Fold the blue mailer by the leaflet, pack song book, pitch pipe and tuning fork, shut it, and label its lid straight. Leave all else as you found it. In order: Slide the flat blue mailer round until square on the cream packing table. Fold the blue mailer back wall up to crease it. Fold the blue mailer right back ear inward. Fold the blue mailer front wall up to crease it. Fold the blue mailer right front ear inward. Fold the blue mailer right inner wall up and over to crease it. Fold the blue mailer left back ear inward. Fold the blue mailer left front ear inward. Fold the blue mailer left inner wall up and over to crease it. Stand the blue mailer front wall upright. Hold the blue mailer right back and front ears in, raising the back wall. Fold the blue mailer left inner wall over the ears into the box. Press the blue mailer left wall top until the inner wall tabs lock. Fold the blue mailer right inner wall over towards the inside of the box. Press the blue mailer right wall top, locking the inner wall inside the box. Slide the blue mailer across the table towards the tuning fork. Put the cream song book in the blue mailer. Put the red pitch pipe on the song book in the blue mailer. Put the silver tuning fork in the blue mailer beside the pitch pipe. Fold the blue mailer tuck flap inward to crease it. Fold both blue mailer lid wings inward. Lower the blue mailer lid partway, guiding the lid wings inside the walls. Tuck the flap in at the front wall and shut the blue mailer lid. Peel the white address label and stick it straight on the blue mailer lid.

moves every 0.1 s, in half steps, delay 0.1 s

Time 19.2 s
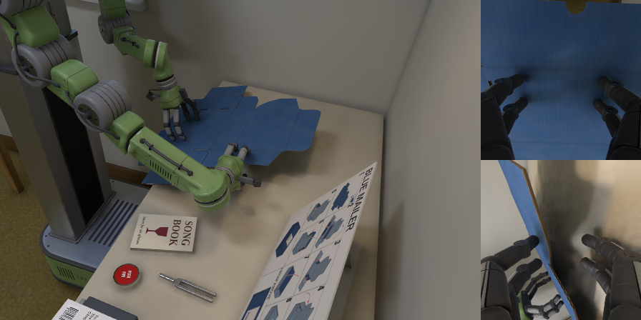C542 R516689455529544585492590457056t519464646i518536647m482536647r482464647e435632435 L471699505533594490532499595096t518556646i518444646m482444647r482556647e406649574

R518498564
R510500541 Lr500500501
hold
Lt501501501
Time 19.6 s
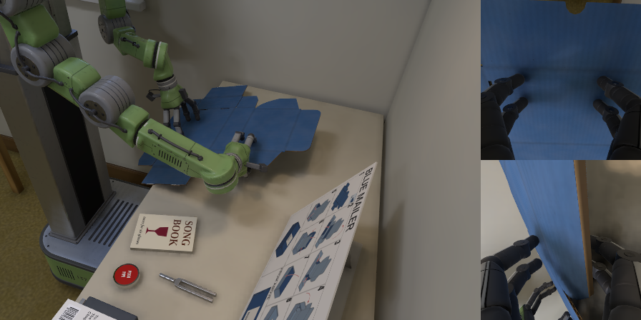C542 R520689467528544585491590456056t519464646i518536647m482536647r482464647e435633440 L471699505533594490532499595096t518556646i518444646m482444647r482556646e406649574

hold
hold
Lt500501500
R498498500501498496500t500505500i500494500m500494500r500506500 L507494502499500502500i500500501
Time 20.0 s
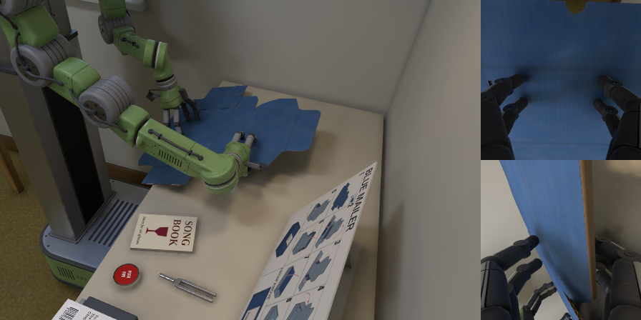C542 R520689467529544585491590457056t519464646i518536647m482536647r482464647e435633440 L471698505533594490532499595096t519556647i518444646m482444647r482556647e406649573

R494496501501496487500t500511500i500489500m500489500r500511500 L518476500499500506500
R492496500500492482500t500512500i500488500m500488500r500512500 L536464497498500500500
R491496498499492480500t500504499i500493498m500493498r500507498 L550468494497500486500i500501500
R491494498501492479500t500512496i500479493m500480493r500520493 L550484494494500475500
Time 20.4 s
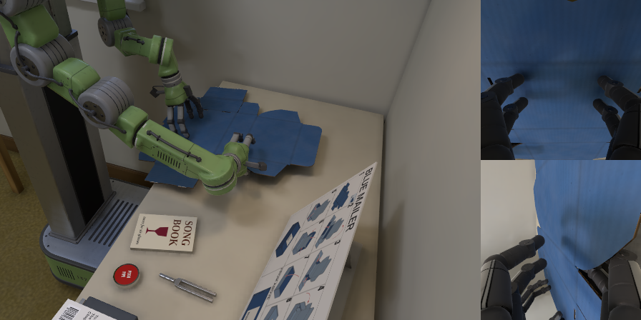C542 R519689467529542586499590457038t519474646i518527647m482527647r482473647e434634440 L475695505531595490532500595097t519556647i518443647m482444647r482556647e407649569

R490494500502492481500t500521491i500467484m500467484r500532484 L542500496491500471500t500499500
R492494500502492481500t500520491i500470485m500471486r500529486 L526516498492500475500
R492496500501492479500t500491504i500514506m500515506r500485506 L510528500494500483500
R484486502497488470500t500485507i500521509m500519508r500481508 L498528500497500486500
